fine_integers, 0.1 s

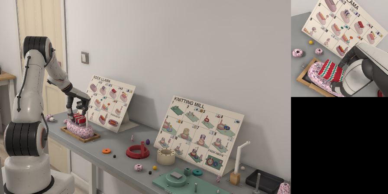R 724 253 929, 0 0 -100, 93 -36 0, 32, tips 22 29 177, 21 100 178, 9 64 89, -15 61 80, -31 59 72. Base. Camera -669 -732 1552, 89 36 -29, 39 -92 3
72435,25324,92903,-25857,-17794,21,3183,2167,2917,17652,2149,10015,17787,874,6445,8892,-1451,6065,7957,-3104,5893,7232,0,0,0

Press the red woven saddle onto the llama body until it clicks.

72630,25117,92558,-25862,-17786,27,1650,2360,5582,17053,2474,7518,17101,876,6448,8884,-1487,6114,7921,-3037,5885,7229,-1,1,-1
